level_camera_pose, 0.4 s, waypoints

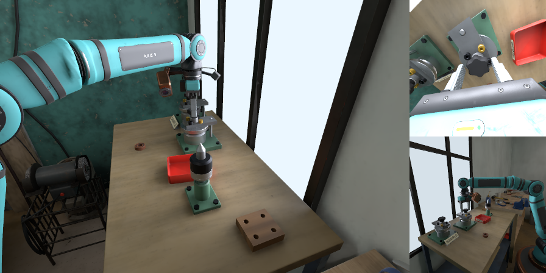R -47 305 747, 0 100 0, 5 0 -100, 60. Camera 437, -1 49 87, 100 1 0
R488576437500600500505500400060

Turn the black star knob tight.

R488576437500600500505500400038
